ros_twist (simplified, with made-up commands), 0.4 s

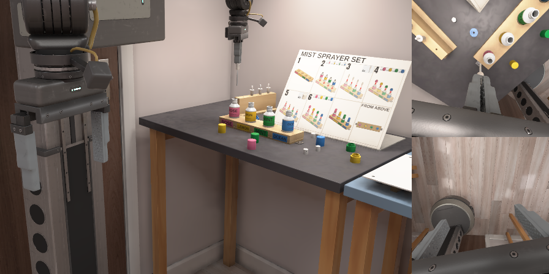R 432 -464 230, 0 0 -100, 0 -100 0, 110. L 135 609 236, 1 1 -100, 22 -98 -1, 4. Base. Camera 880 -860 447, -49 82 -29, 86 51 1

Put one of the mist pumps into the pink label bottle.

right_twist: {linear: {x: 0.000, y: 0.000, z: 0.000}, angular: {x: 0.00, y: 0.00, z: 0.00}}
right_gripper: {position: 0.110}
left_twist: {linear: {x: 0.013, y: -0.045, z: -0.074}, angular: {x: 0.00, y: 0.00, z: 0.00}}
left_gripper: {position: 0.000}
cmd_vel: {linear: {x: 0.000, y: 0.000}, angular: {z: 0.000}}
